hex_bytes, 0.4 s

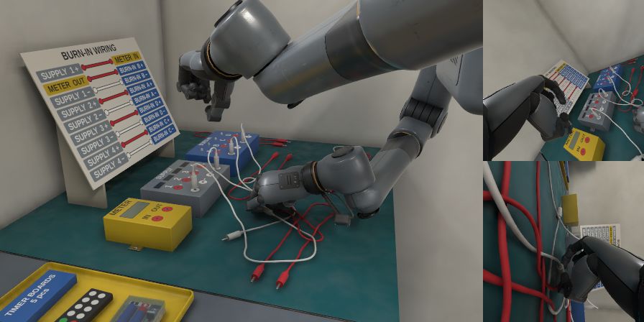R 43 415 828, -30 69 65, -95 -20 -23, 0, tips 15 34 107, 25 54 109, 6 43 68, -13 41 60. L -60 164 687, -20 90 40, 42 45 -79, 7, tips 17 -30 108, 25 -63 109, 6 -44 75, -13 -40 66. Base. Camera 424, 0 35 94, 100 0 0

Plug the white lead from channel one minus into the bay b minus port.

783820786800800800EC68087CB80C8058438098007F78398017FA821800800800800800800EC0800800800800800800800800800800800800800800800
